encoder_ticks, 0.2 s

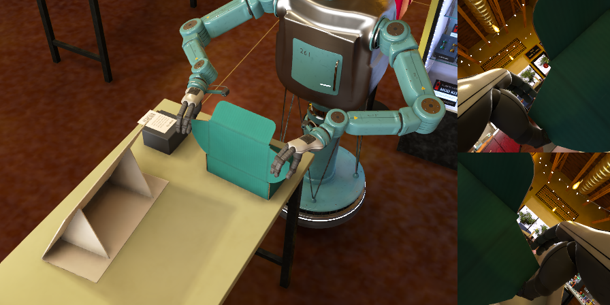R joints 71 41 -62 98 7 -38 60, 704 -154 186, 67 19 -72, 69 21 69, 64, tips 11 7 124, 21 86 126, 4 86 125. L joints 79 48 -75 103 1 -42 76, 692 184 186, 68 -14 -72, -70 16 -69, 64, tips 10 -7 124, 21 -86 125, 4 -86 125. Torso joints 232. Base. Camera 1690 704 1385, -58 -41 -71, -57 82 -1
2852,2515,1348,3164,2129,1616,2735,64,11,7,124,21,86,126,4,86,125,2952,2595,1193,3218,2064,1572,2918,64,10,-7,124,21,-86,125,4,-86,125,232,0,0,2048

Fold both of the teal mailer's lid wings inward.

2876,2535,1321,3198,2191,1599,2719,63,17,8,124,21,86,126,4,85,125,2978,2608,1174,3253,2136,1560,2885,63,16,-8,124,21,-86,125,4,-86,125,232,0,0,2048
